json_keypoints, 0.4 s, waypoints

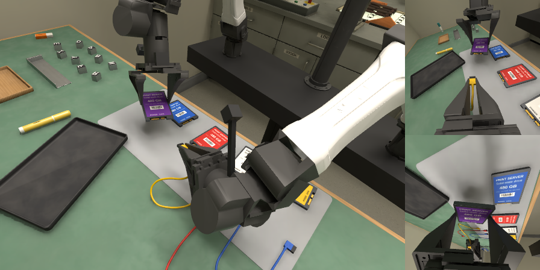R 468 -188 82, 24 42 -88, -94 33 -9, 69. L 526 11 108, -2 -89 -45, -98 10 -15, 13. Camera 750 266 477, -52 -50 -69, -75 65 10
{"right": {"points": [439.8, -238.2, 186.6, 509.8, -202.1, 85.8, 426.3, -173.0, 77.4]}, "left": {"points": [528.3, 118.2, 162.1, 509.5, 12.5, 106.0, 541.9, 9.2, 110.9]}}

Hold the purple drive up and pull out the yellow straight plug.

{"right": {"points": [448.8, -237.8, 184.1, 514.8, -203.8, 82.0, 442.2, -173.7, 75.5]}, "left": {"points": [530.3, 124.5, 163.9, 517.0, 18.4, 108.2, 539.6, 16.5, 111.2]}}
